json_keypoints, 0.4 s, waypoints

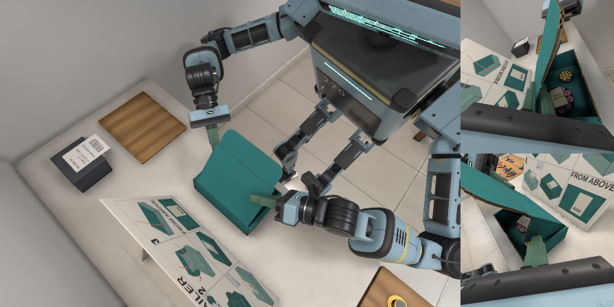R 553 -101 123, 28 74 -61, 94 -35 1, 0. L 560 84 138, 45 -80 -40, -77 -11 -63, 8. Base. Camera 800 224 811, -34 -36 -87, -79 61 6
{"right": {"points": [519.2, -190.0, 195.5, 543.6, -97.4, 122.5, 562.3, -104.3, 122.7]}, "left": {"points": [506.1, 180.2, 185.3, 549.1, 82.4, 129.0, 570.3, 85.5, 146.5]}, "base": [0.0, 0.0, 0.000]}

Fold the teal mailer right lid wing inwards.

{"right": {"points": [510.0, -191.3, 177.0, 534.2, -98.5, 104.2, 553.0, -105.4, 104.4]}, "left": {"points": [483.6, 175.7, 162.2, 538.2, 79.9, 113.5, 553.6, 81.9, 133.2]}}
